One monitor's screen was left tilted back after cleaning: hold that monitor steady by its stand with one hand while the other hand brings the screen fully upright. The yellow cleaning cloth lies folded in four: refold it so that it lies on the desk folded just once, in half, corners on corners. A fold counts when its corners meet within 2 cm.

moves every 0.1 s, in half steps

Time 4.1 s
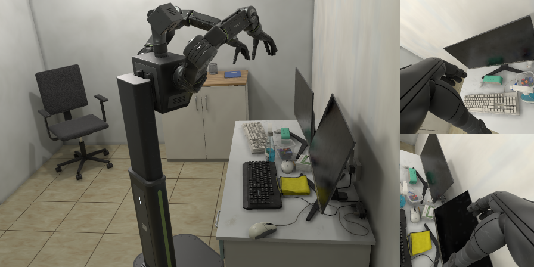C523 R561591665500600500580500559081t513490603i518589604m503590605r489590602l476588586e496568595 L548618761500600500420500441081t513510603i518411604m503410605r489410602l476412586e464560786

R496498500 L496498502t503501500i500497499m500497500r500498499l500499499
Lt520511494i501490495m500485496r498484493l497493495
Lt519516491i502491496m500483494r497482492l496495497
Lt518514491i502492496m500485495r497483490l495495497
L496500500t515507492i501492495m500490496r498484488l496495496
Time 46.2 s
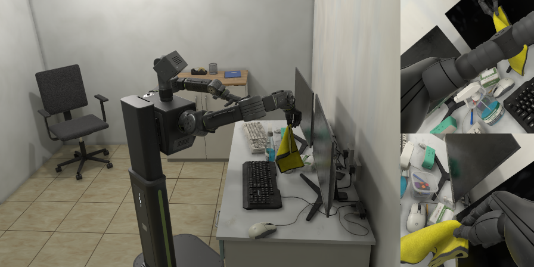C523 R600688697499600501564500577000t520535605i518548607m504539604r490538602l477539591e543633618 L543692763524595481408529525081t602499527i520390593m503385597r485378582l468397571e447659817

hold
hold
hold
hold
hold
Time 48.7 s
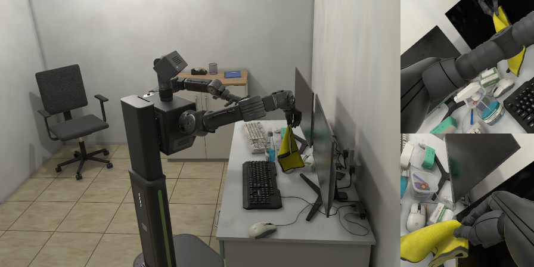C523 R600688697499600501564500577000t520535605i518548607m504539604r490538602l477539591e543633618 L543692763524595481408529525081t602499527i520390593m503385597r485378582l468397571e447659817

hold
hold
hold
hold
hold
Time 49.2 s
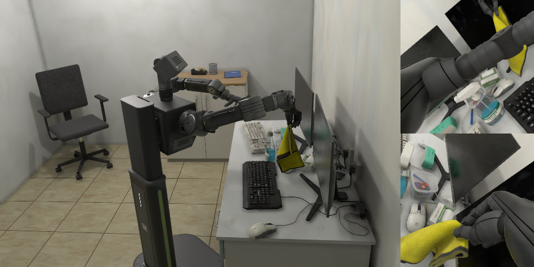C523 R600688697499600501564500577000t520535605i518548607m504539604r490538602l477539591e543633618 L543692763524595481408529525081t602499527i520390593m503385597r485378582l468397571e447659817

hold
hold
hold
hold
hold
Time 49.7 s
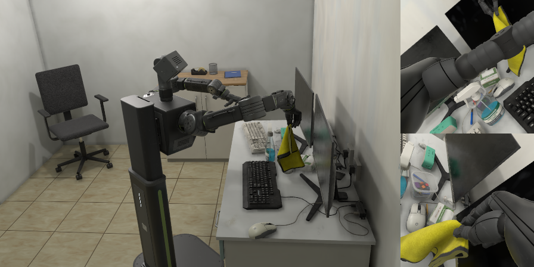C523 R600688697499600501564500577000t520535605i518548607m504539604r490538602l477539591e543633618 L543692763524595481408529525081t602499527i520390593m503385597r485378582l468397571e447659817

hold
hold
hold
hold
hold
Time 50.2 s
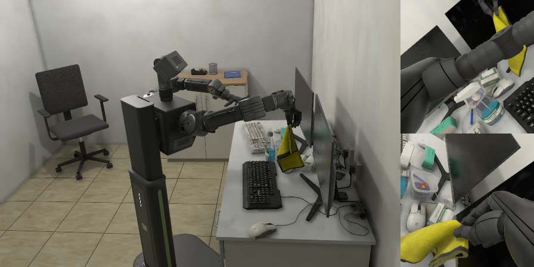C523 R600688697499600501564500577000t520535605i518548607m504539604r490538602l477539591e543633618 L543692763524595481408529525081t602499527i520390593m503385597r485378582l468397571e447659817

hold
hold
Rm501492495
hold
Rm501492495
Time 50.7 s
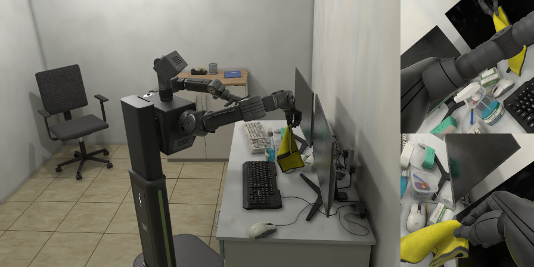C523 R600688697499600501564500577000t520535605i518548607m503538603r490538602l477539591e543633618 L543692763524595481408529525081t602499527i520390593m503385597r485378582l468397571e447659817

Rt501544469
hold
hold
Ri497468483
hold
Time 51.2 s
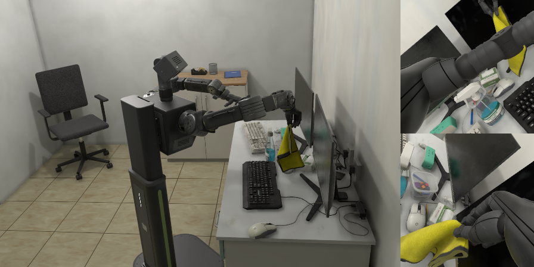C523 R600688697499600501564500577000t520535605i518548607m504538603r490538602l477539591e543633618 L543692763524595481408529525081t602499527i520390593m503385597r485378582l468397571e447659817

hold
hold
hold
hold
hold
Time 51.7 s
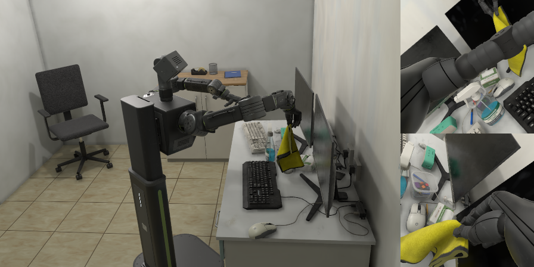C523 R600688697499600501564500577000t520535605i518548607m504538603r490538602l477539591e543633618 L543692763524595481408529525081t602499527i520390593m503385597r485378582l468397571e447659817

hold
hold
hold
hold
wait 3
R497500497
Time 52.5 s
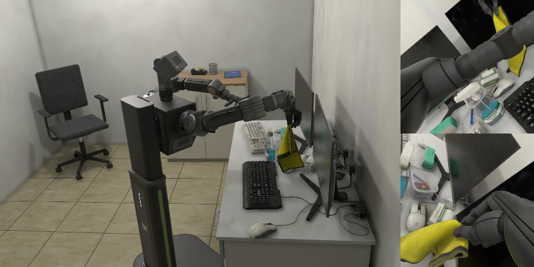C523 R600688697499600501564500577000t520535605i518548607m504538603r490538602l477539591e543633618 L543692763524595481408529525081t602499527i520390593m503385597r485378582l468397571e447659817

R500508485
R504520468497500499500
R503530445496502500500
R497538425494506502500
R491540415493508505500
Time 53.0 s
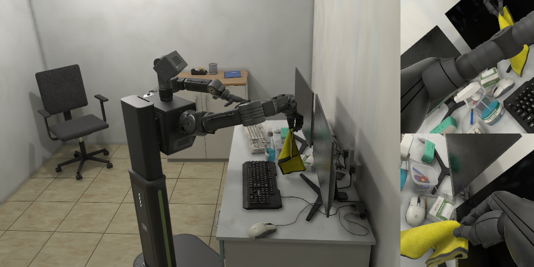C523 R601692690499600499565501576000t520535605i518548607m504538603r490538602l477539591e542637613 L543692763524595481408529525081t602499527i520390593m503385597r485378582l468397571e447659817

R485542411493510505500
R481546411492512506500e469584441
R478550416492514508500e468558453
R474554420490516508500e466506469
R472556421491518510500
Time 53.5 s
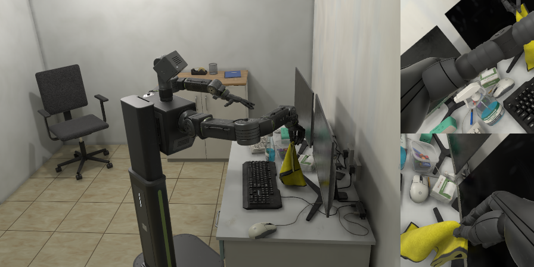C523 R598702673495600495571507570000t520535605i518548607m504538603r490538602l477539591e536650602 L543692762524595481408529525081t602499527i520390593m503385597r485378582l468397571e447659817

R469556415489520511500
R471554413491522510500
R471554414491524510500
R469552415492526512500
R468552416490526513500
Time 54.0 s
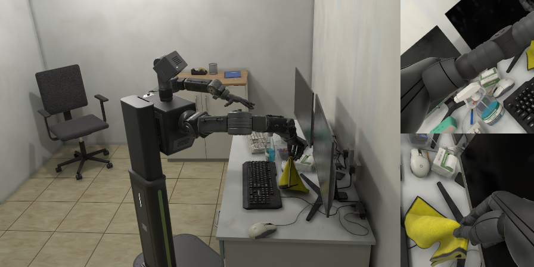C523 R593713656487599491579516559000t520535605i518548607m504538603r490538602l477539591e528639599 L543692763524595481408529525081t602499527i520390593m503385597r485378582l468397571e447659817

R468550416491528515500
R466550417491528515500
R467550419491528515500
R470544428492524512500
R475538439491520510500
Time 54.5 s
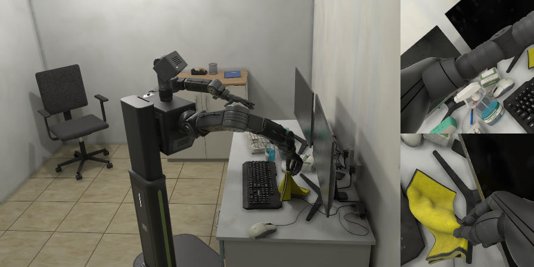C523 R587723640476596489587526542000t519535605i518548607m504538603r490538602l477539591e525635599 L543692763524595481408529525081t602499527i520390593m503385597r485378582l468397571e447659817

R480528452495516509500
R483520464496512506500
hold
R494504490
hold
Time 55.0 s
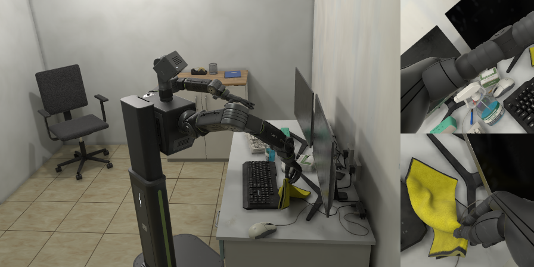C523 R584728633471595489589531535000t519535605i518548607m504538603r490538602l477539591e524634599 L543692763524595481408529525081t602499527i520390593m503385597r485378582l468397571e447659817

R497498499498500501500
hold
hold
hold
hold
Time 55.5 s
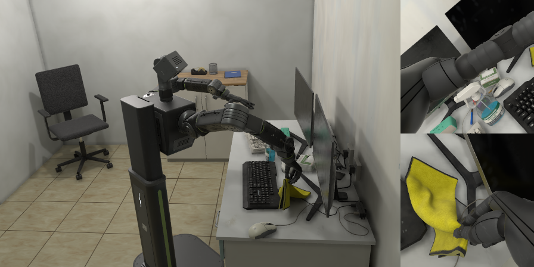C523 R584728633471595488589531534000t519535605i518548607m504538603r490538602l477539591e525634599 L543692763524595481408529525081t602499527i520390593m503385597r485378582l468397571e447659817

hold
hold
hold
hold
hold
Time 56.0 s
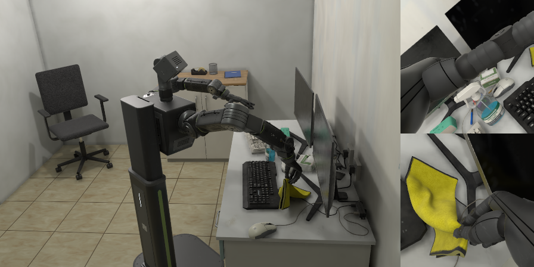C523 R584728633471595488589531534000t519535605i518548607m504538603r490538602l477539591e525634599 L543692763524595481408529525081t602499527i520390593m503385597r485378582l468397571e447659817

hold
hold
hold
hold
hold
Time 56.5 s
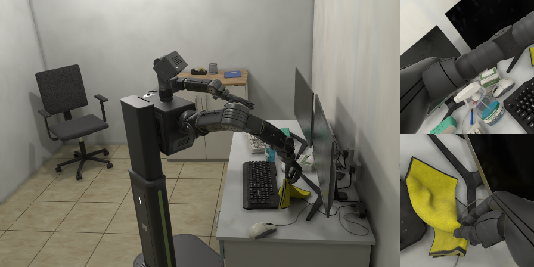C523 R584728633471595488589531534000t519535605i518548607m504538603r490538602l477539591e525634599 L543692763524595481408529525081t602499527i520390593m503385597r485378582l468397571e447659817

hold
hold
hold
R509508496501506497500
R522518491501514497500
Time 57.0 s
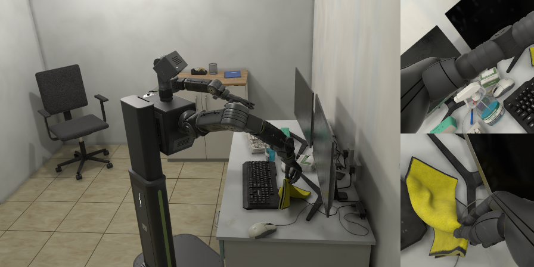C523 R584728633471595489589531534000t519535605i518548607m504538603r490538602l477539591e525634599 L543692763524595481408529525081t602499527i520390593m503385597r485378582l468397571e447659817

R537532485501522493500
R548540480503526490500
R553548481503528486500
R553552481502530484500
R550556479502530480500
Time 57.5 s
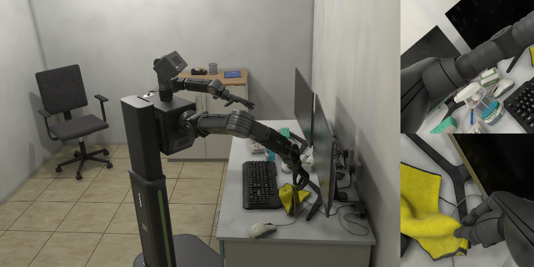C523 R594736630475597495595525520000t518535605i518548607m503538603r490538602l477539591e530642599 L543692763524595481408529525081t602499527i520390593m503385597r485378582l468397571e447659817

R546560481503530475500
R542564481501530471500
R536568483500530468500
R530568488498530464500
R523564493497528462500
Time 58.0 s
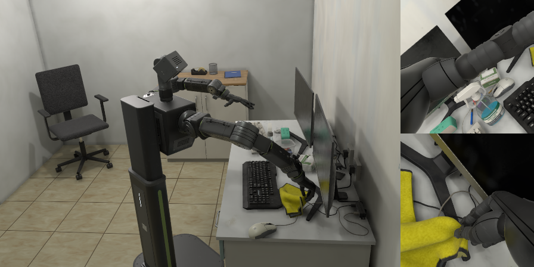C523 R603749626492600499600508500000t518535605i519548607m503539604r490538602l477539591e533654599 L543692763524595481408529525081t602499527i520390593m503385597r485378582l468397571e447659817

R516556498498524464500
R511546500500520470500
R509534501501516476500
R506524500499512481500
R502514499499508487500i496468483
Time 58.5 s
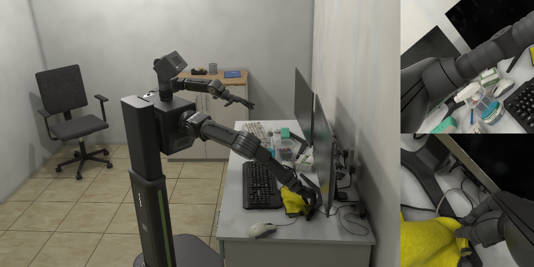C523 R606758626511599498598489486000t517536605i519548607m503540604r490538602l477539591e534664599 L543692763524595481408529525081t602499527i520390593m503385597r485378582l468397571e447659817

hold
R498502501
hold
hold
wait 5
Rt502539474i496472486m501493496r499503501l500502501
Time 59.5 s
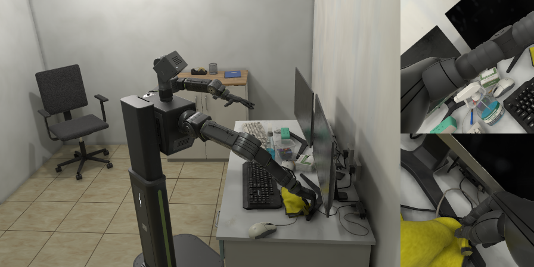C523 R606759626513599498598486484000t517536605i519548607m503540604r490538602l477539591e534665599 L543692763524595481408529525081t602499527i520390593m503385597r485378582l468397571e447659817

Rt498518490i498490496m500505499r499508501l498510502
Rt496491499i499508499m500518501r498521501l499519501
Rt495480500i499513499m500521502r499520500l500524500
Rt495477500i499515498m500520502r500514500l502516499
Ri500509498m500509500r502508499l502507499
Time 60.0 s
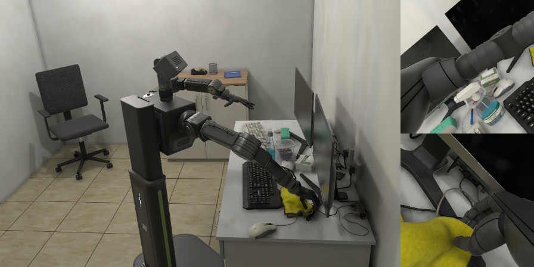C523 R607759626513599498598486484028t513520605i518561606m503561606r488559603l476564593e534665599 L543692763524595481408529525081t602499527i520390593m503385597r485378582l468397571e447659817

Rt499495500i500502499m500502500l501501499
hold
hold
Rt500501500
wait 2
R496478500501500502500
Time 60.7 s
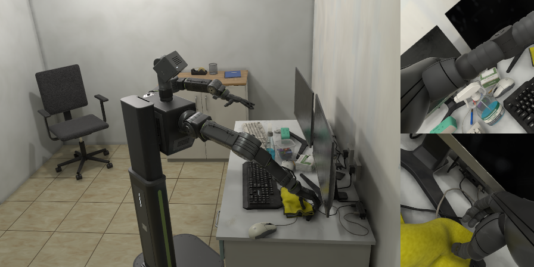C523 R606759626513599498598486484035t512516604i518563605m503563605r490563602l477565592e534665599 L543692763524595481408529525081t602499527i520390593m503385597r485378582l468397571e447659817

R491456504500500504500
R487436521500504506500
R483432542502508510500
R483446570505514511500
R483468591505520513500
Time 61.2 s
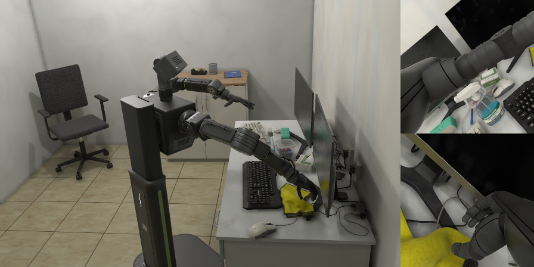C523 R604749632508600499597491479035t512516604i518563605m503563605r490564602l477565592e533659599 L543691763524595481408529525081t602499527i520390593m503385597r485378582l468397571e447659817

R486486607505524513500
R486496614503526514500
R487496616503526514500
R487500616503524514500
R487510611505524511500
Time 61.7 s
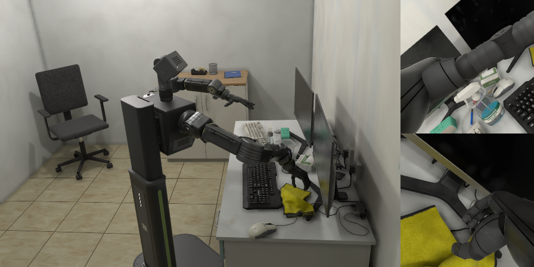C523 R602748654499600501593501463035t512516604i518563605m503563605r490564602l477565592e538673604 L543692763524595481408529525081t602499527i520390593m503385597r485378582l468397571e447659817

R488524602505522511500
R491540577503516507500
R494552548
R497552523
R497544510
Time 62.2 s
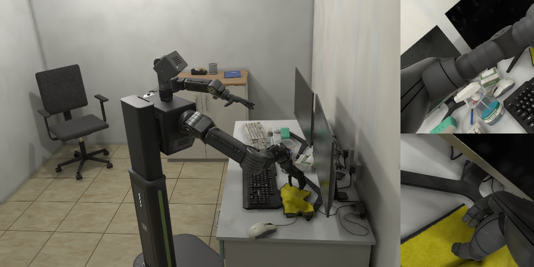C523 R600757666495600502589506455035t512516604i518563605m503563605r490564602l477565592e542689614 L543692763524595481408529525081t602499527i520390593m503385597r485378582l468397571e447659817

R498528505
hold
hold
hold
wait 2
R497502499
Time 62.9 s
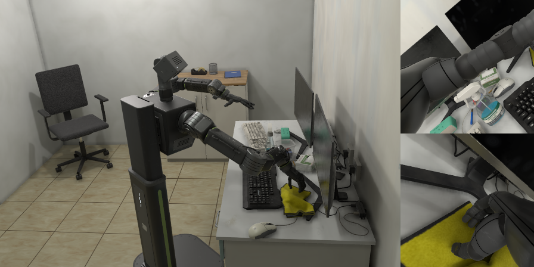C523 R600759667495600502589505455035t512516604i518563605m503563605r490564602l477565592e542691615 L543692763524595481408529525081t602499527i520390593m503385597r485378582l468397571e447659817

R497506499
R498512501
R498514501
R498514501
R498512501
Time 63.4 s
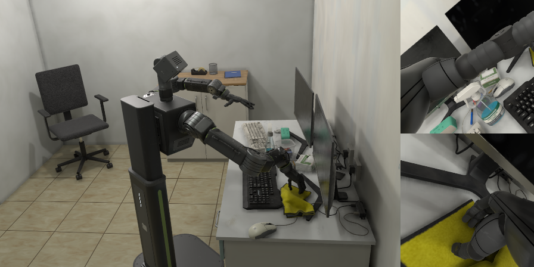C523 R600762667495600502589505455035t512516604i518563605m503563605r490564602l477565592e542692615 L543692763524595481408529525081t602499527i520390593m503385597r485378582l468397571e447659817

R498512501
R498514501
R498516501
R498496501
hold
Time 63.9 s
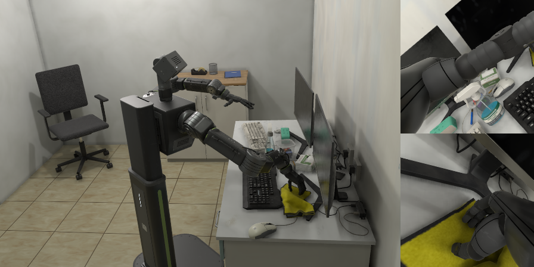C523 R601763667496600502589505455034t512516605i518562605m503562605r490563602l477565592e542693616 L543691763524595481408529525081t602499527i520390593m503385597r485378582l468397571e447659817

Rt501501500
hold
Ri500500501
hold
R497500503500496500500
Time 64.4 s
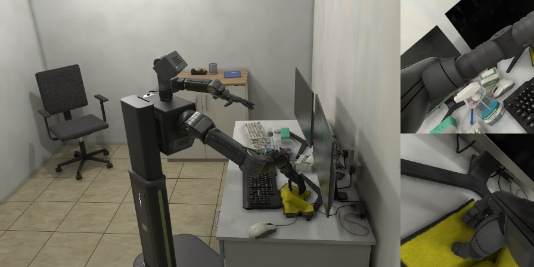C523 R601763667495600502589505455034t513516605i517563606m503563605r490563602l477565592e542693616 L543691763524595481408529525081t602499527i520390593m503385597r485378582l468397571e447659817

R497500510500486500500
R499500520500474500500
R501500528500462500500
R501500534500454500500i500500499m501500500
R500500537500450500500
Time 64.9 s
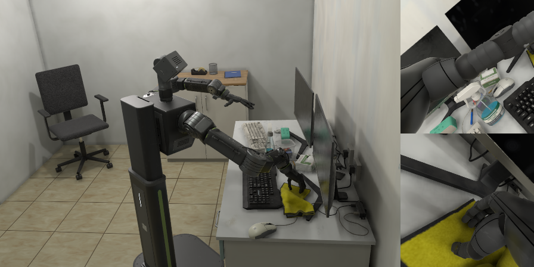C523 R601763670495600501596505471034t513516605i517562606m503563605r490563602l477565592e542692616 L543691763524595481408529525081t602499527i520390593m503385597r485378582l468397571e447659817

R501500539500448500500
R501498539501448502500
R500498537503448501500i501500500m500501500
R501498534502454499500
R501500528502462499500
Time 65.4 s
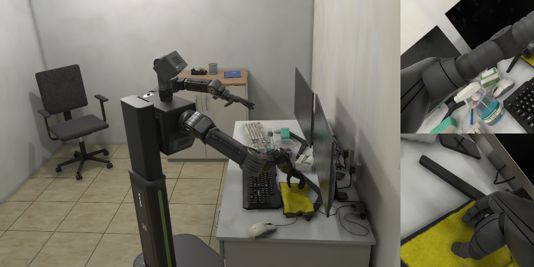C523 R601763678494600499600506505033t513516605i518562605m504562605r490563602l477565592e542692616 L543692763524595481408529525081t602499527i520390593m503385597r485378582l468397571e447659817

Rm499501500
R497500510500488500500i500501501
R497498503m499501501
Rm500501501
hold
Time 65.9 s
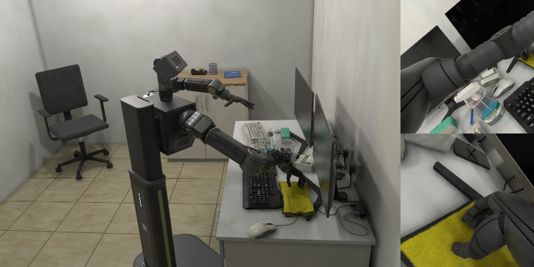C523 R601763680495600499599505515034t513516605i518563606m503563605r490563602l477565592e543691616 L543692763524595481408529525081t602499527i520390593m503385597r485378582l468397571e447659817

hold
R498474501502492499500t500504500i500494500m500495500r500496500l500496500
R497450497501484497500t500505500i500493500
R491432482502472495500t500505500i500493500m500494500r500496500l500495500
R482430462502464495500t500504500i500495500m500494500r500496500l500495500
R475446439504458494500t500504500m500496500r500496500l500495500
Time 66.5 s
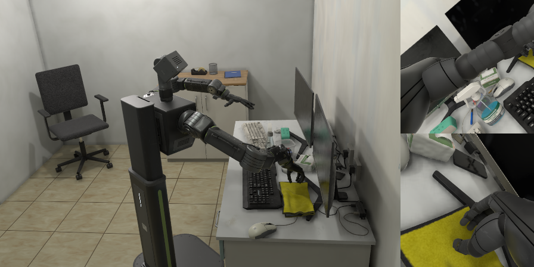C523 R601755678497600499596503527021t513522605i518555606m503556606r490558602l477559592e542684611 L543692763524595481408529525081t602499527i520390593m503385597r485378582l468397571e447659817

R471462423504454494500t501515496i499490497m500496498r500492500l500492500
R467476414504452494500t500501500i500500499m500499500r500499500l500499500
R465484410504452494500t499498500i500502500r500499500
R465486409505452496500t499495502
R463488409507452495500
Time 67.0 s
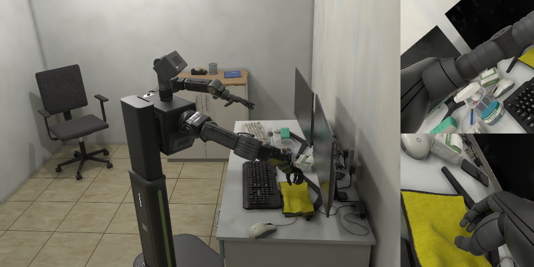C523 R595750662500600501583499556015t513526604i518553605m503553605r490554602l477556592e535665600 L543692763524595481408529525081t602499527i520390593m503385597r485378582l468397571e447659817

R470488422507460495500e479428487
R479490437504470494500e484452493
R487492451501478493500e481476491
R489494457500480496500e475500482
R485498454500476496500e469516476
